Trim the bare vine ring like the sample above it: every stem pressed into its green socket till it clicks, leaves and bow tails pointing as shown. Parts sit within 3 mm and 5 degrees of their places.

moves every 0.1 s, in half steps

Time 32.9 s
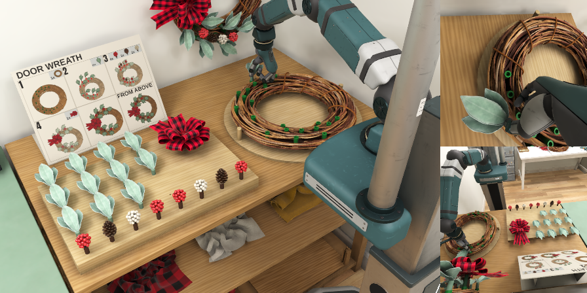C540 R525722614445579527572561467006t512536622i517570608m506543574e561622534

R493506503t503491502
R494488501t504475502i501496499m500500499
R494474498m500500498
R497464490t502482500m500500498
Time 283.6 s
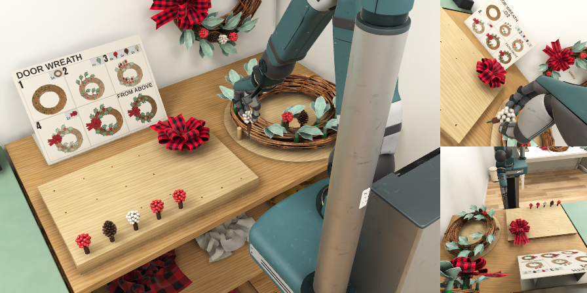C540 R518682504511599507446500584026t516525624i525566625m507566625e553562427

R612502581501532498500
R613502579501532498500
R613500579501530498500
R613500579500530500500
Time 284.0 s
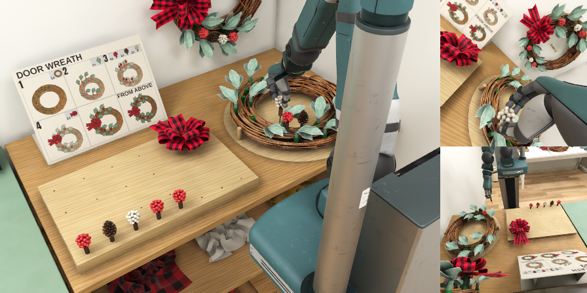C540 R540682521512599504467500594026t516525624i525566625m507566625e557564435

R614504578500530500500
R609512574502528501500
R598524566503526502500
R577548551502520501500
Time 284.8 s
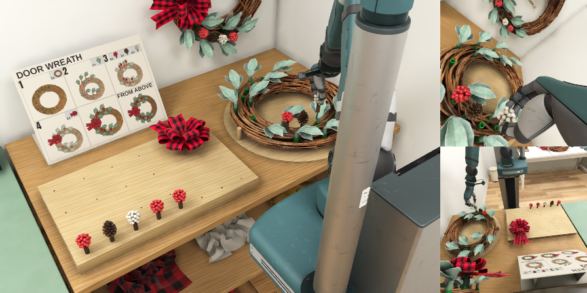C540 R569697541510599501494500600026t516525624i525566625m507566625e565575458

hold
hold
R500500500
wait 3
R499500502
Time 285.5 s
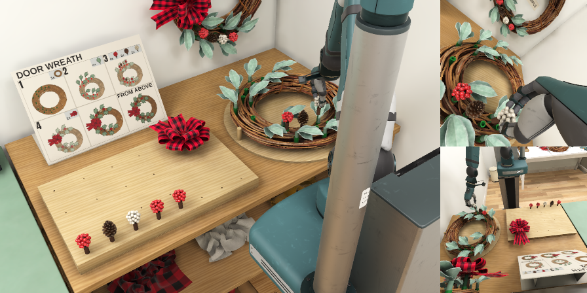C540 R569698541511599501494499600026t516525624i525566625m507566625e565576459

hold
hold
hold
R502512501
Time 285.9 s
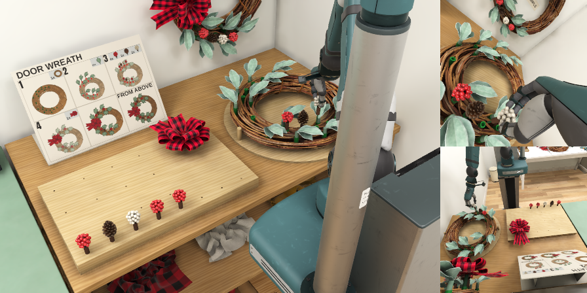C540 R569699542511599502494499600026t516525624i525566625m507566625e565576459

R503524502
R503526502497502500500
R502524501t505537484i496481493m498481491
R502524501500500500500
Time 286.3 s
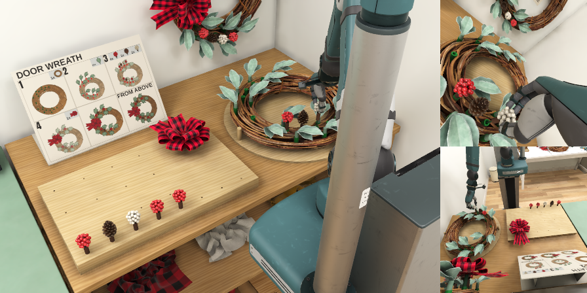C540 R570704542510599500495500600026t516525624i524566625m506566625e565579463

R500526500
R499528502t503531489i498484495m501484493
R499528502t502526492i499486496m501487495
R499526502
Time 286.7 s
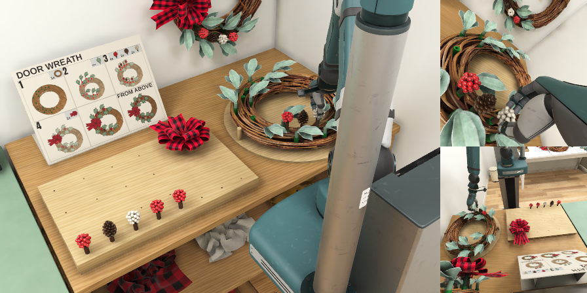C540 R569710542510599500494500600027t517524624i524567625m506566625e566582467

R497522500t501527491
R498522499
R500528500t501531489i497485495m500485494
Rt502534487i497483494m500483492
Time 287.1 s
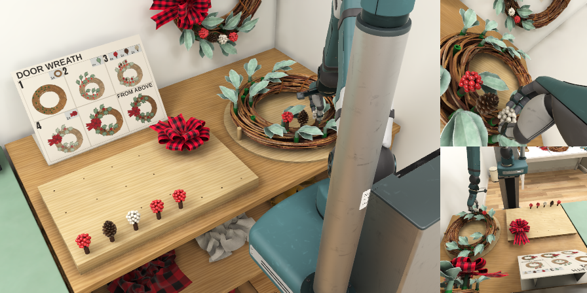C540 R569712543510599501494499600027t517524624i524566625m506566625e566584469

R500526497t502538485i497482494m500481492
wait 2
R500520497t501520495i499491498m499490497
R500514497t500499500i500499500m500499500
R500510497t500498500i500502500m500502500
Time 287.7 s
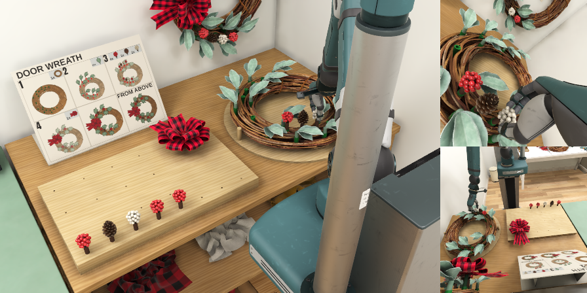C540 R569712543510599501494500600028t517523624i524567625m506566625e566584468

R500504497t500496500i500504500m500504500
R500498497t499491500i500510500m500512500
R500492497t499489500i500513500m500515499
R500486500t499493500i500509500m500511499
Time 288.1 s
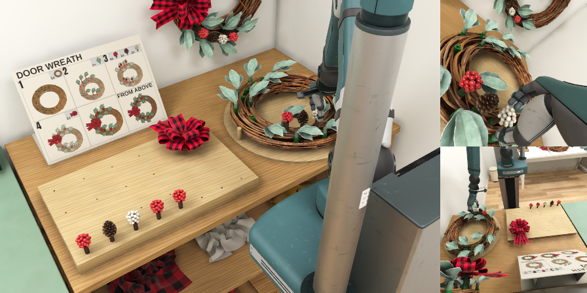C540 R569711542510599500494500600051t516513624i524579625m506580625e566583468

R500478500t499498500i500504500m500504500
R492456497500498500500m500499500
R479440495500494500500
R454448489501488498500m500499500
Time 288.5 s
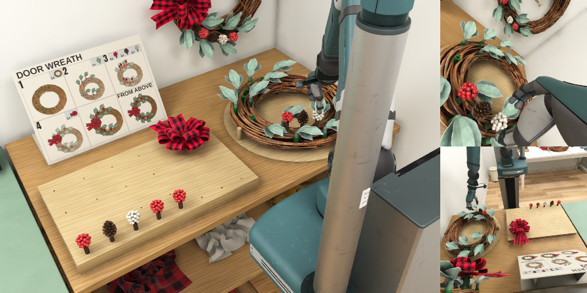C540 R566701542511599501491500600053t515513624i524581625m506581625e564578462

R427468482500482497500
R404486475500476497500
R390496472500472497500
R386500467500472497500
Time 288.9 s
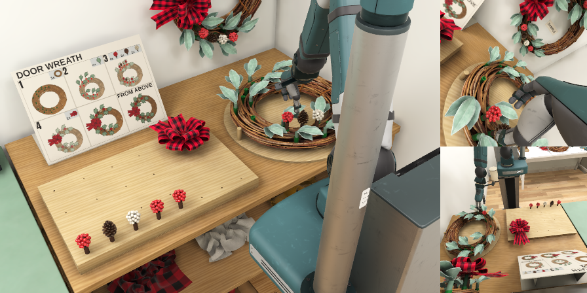C540 R545698536513599503473500596053t515513624i524581625m506580625e557574457

R385502461501470498500
R385502454501470498500
R384500448501470498500
R389500442501470498500
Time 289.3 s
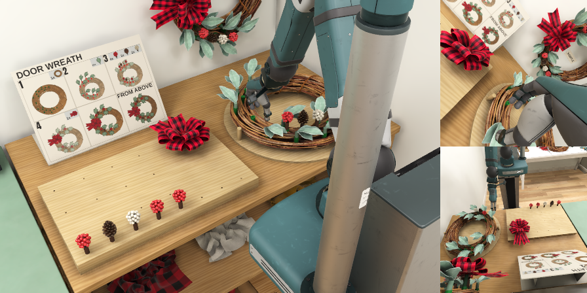C540 R522698526513599508451500587053t515513624i524581625m506580625e548573453

R393502437501470498500
R396502432500470500500
R400500427500470500500
R404500421501468498500
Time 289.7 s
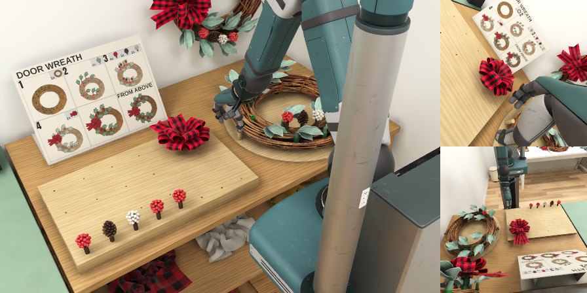C540 R501698512513599511433500574053t515513624i524581625m506580625e541571447

R408500416501468498500
R415500413501470498500
R420500410500468500500
R424502403503468500500
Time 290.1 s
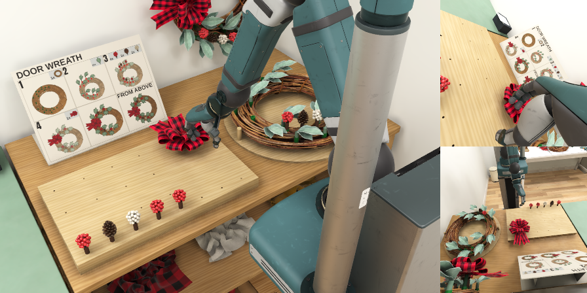C540 R484698494511598516417500556053t515513624i524581625m506580625e535570440

R428502401502468501500
R437504400500470500500
R444508403500470500500
R452528416500474500500
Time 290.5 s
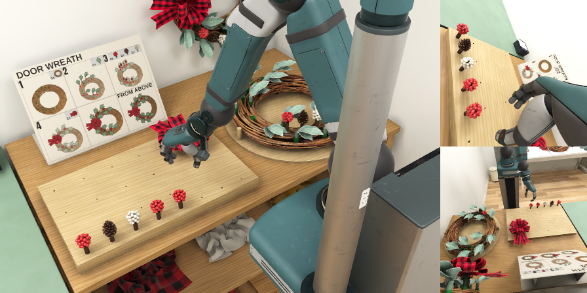C540 R471700474508598520407500536053t515513624i524581625m506580625e530569433

R462550433500480500500
R476554458500488500500
R488544479
R496524492
